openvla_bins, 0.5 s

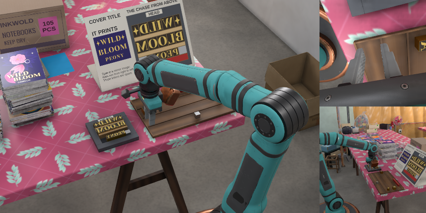R -36 44 1928, 0 75 66, -41 -60 68, 27. Camera 1378, -1 -75 -66

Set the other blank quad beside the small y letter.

211 109 153 128 128 128 63
